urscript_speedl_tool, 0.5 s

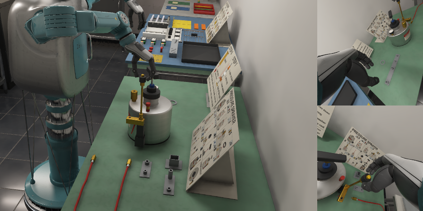R -29 518 1189, 0 100 0, 93 0 -38, 36, tips 15 21 124, 24 72 125, 7 73 126. L -93 484 1778, 0 100 0, -81 0 58, 39, tips 15 -20 124, 23 -74 126, 6 -74 125. Base. Camera 868, 3 48 88, 100 -6 0

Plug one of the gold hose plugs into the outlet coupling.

speedl(in_tool([0.000, 0.000, -0.027, 0.00, 0.00, 0.00]), a=5) # right
rq_move(159) # right
set_thumb([0.000, 0.000, 0.000]) # right
set_index([0.000, 0.000, 0.000]) # right
set_middle([0.000, 0.000, 0.000]) # right
speedl(in_tool([0.000, 0.000, 0.000, 0.00, 0.00, 0.00]), a=5) # left
rq_move(150) # left
set_thumb([0.000, 0.000, 0.000]) # left
set_index([0.000, 0.000, 0.000]) # left
set_middle([0.000, 0.000, 0.000]) # left
set_base([0.000, 0.000, 0.000])
